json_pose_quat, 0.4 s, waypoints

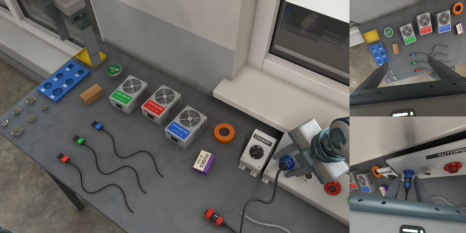R 672 -22 83, 1 36 -93, -22 -91 -36, 42. L 481 505 282, 0 0 -100, 0 -100 0, 128. Base. Camera 233 -140 858, 37 45 -81, 71 -70 -6
{"right": {"position": [0.672, -0.022, 0.083], "rotation": [0.184, -0.977, 0.110, 0.016], "gripper": 0.042}, "left": {"position": [0.481, 0.505, 0.282], "rotation": [0.001, 1.000, 0.000, -0.001], "gripper": 0.128}, "base": [0.000, 0.000, 0.000]}

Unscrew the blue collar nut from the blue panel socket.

{"right": {"rotation": [0.356, -0.888, 0.289, 0.032]}, "left": {"rotation": [0.000, 1.000, 0.000, -0.001]}}
